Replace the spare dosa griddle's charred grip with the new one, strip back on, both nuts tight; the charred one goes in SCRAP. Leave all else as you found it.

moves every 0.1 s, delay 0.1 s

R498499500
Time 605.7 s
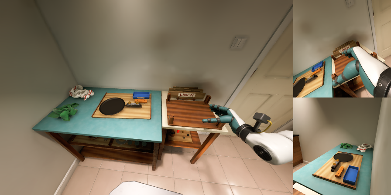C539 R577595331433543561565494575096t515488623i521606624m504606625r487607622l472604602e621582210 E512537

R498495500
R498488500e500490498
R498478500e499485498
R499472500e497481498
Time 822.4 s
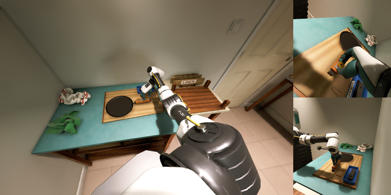C548 R501655390500600500410500457018t515531624i523564625m506563624r490540559l479540553e534601326 E462547

R499498498501501500500r499501498
R499498498501511500500
R499498498500524500500
R499498498500538500500r500501499l500501499
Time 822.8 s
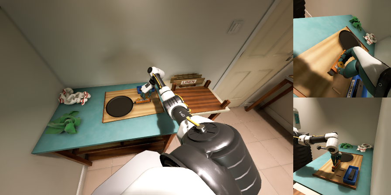C548 R502655390501600500405501469017t515531624i524564625m506563624r490542557l478541551e539604323 E462547

R499498498500548500500
R498498498501553501500
R498498499501553501500
R498498499501553501500
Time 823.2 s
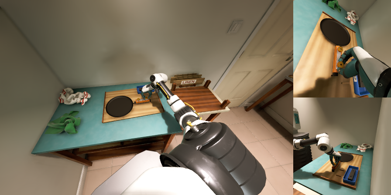C548 R501655390501600500403501524017t514531624i524564625m506563624r490542556l478542551e551611314 E462547

R498498499500553500500
R498498500501554500500
R498498501501556500500
R498498501501559500500
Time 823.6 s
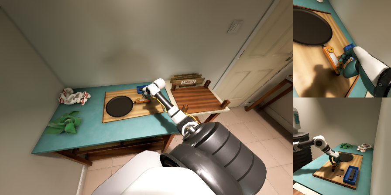C548 R501655390500600500449500586017t514531624i524564625m506563624r490543556l478542551e551621301 E462547

R499498500500560499500
R499498500500561499500t504515495r500501500
R499498500500561499500
R500498501500561498500
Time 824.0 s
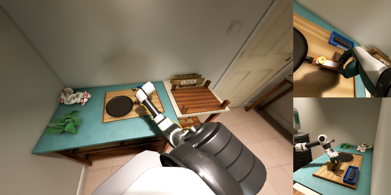C548 R502655390499600500525501597017t514531624i524564625m506563624r490543556l478542551e531627297 E462547

R500498501500561498500
R500498500500561498500
R500498499500561499500
R501498499499559499500
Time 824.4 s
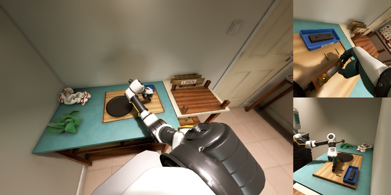C548 R502655391499600501587501550017t515531624i524564625m506563624r490543556l478542551e513619305 E462547

R501497499499551499500
R502497499499539499500t503510497i499496499m500497499
R502497498499524499500t501503500i500499500m500499500
R502497498499511499500t500499500i500501500m500501500
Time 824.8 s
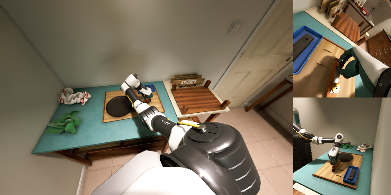C548 R502655391499600501600501498018t514530624i524564625m506563624r490543556l478542551e504607315 E462547

R502497498499501499500t500497500i500504500m500504500
R501497498500494499500t500497499i500505500m500505500
R500497498500483500500
R499497498500471500500t501499500
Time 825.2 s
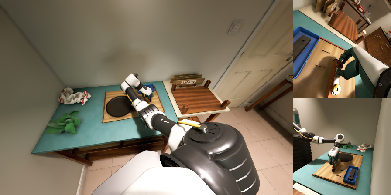C548 R502655391500600500600500501026t514526624i524568625m506567624r490543556l478542551e504607315 E462547

R500497498500457500500
R500497498500447500500t501498500i500501500m500501500r500498503l500498504
R500497498500442500500t500498500m500502500r500499503l500499503
R499498498500441500500r500498506l501498506
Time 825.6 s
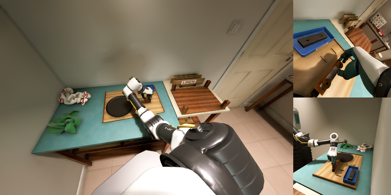C548 R502654390500600500583500555029t515525624i524569625m506569624r490542557l478541552e512618305 E462547

R499498499500440500500t500499501m500501501r500499504
R500498499501440500500l500500503
R500498499501440500500r500500502l500500502
R499499498500440500500r500500502l500500502
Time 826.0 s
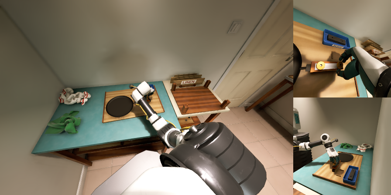C548 R502654391500600500520500598031t515523625i524570625m506570625r490541562l478540557e529626297 E462547

R499498499500440500500r500500502
R499498499499440501500r500500502
R499498499499443501500l501500501
R499498499499445501500
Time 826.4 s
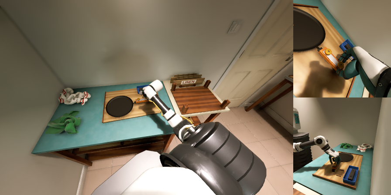C548 R501654390501600500437501578031t515523625i524570625m506570625r490541565l478539559e553620302 E462547

R499498500500447501500r500499501
R500498500499448501500
R500498500499448501500
R500498500499447500500
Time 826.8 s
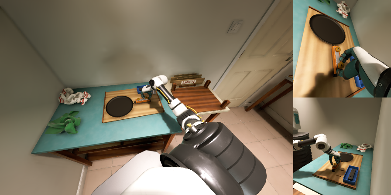C548 R501654390501600500404501528031t515523625i524570625m506570625r490540566l479539560e554613310 E462547

R499498499500448500500t500503499m500499499
R498498498500455500500t501508499i499498500m500497499r500500499l500500499
R498498498500466501500t500502500i499500500m500499500r500501500l500499500
R499498498500482500500t501507499i499497500m500497500r500500499l500500499
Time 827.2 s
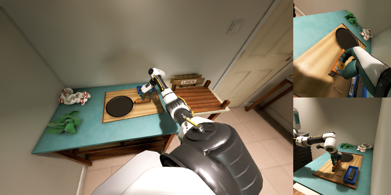C548 R501655390500600500406500466027t515527624i524569625m506568625r490540566l479539559e540604323 E462547

R500498498500493500500t501513497i499495499m500495499r500500497l500500497
Rt501516495i499493498m500493497l501500497
Rt500512497i500497499m500497499r500500497l501501497
Rt500512496i500498499m500498499r500500497l501501498
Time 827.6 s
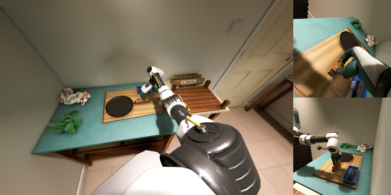C548 R501655390500600500410500456019t516530623i523564624m506564624r490540563l479539556e534601326 E462547

Rm500497499l500500498
Rt501514496i500496500m500495499r500500497l500500498
Rr500500497l500500498
Rm500495499l500501498
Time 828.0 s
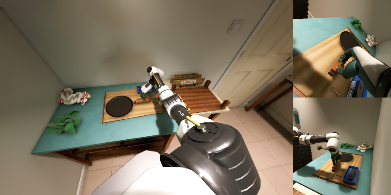C548 R501655390500600500410500456018t516530624i523563624m506564624r491540559l479540554e534601326 E462547

Rt500515496r500501498l500501498
hold
R498498498500510500500l500501499
R498498498500523500500m500495498r499501499l500501499
R498499499501538500500i499497499
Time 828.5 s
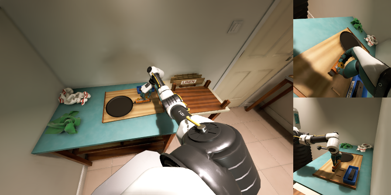C548 R501655390500600499407500462018t516530624i523562624m506563624r491541557l478541552e538603324 E462547

R498498499501548500500t501515495r499501499
R497498499501553500500r500502499
R497498500501554501500
R497498500501553501500t501516496i500495499m500493498
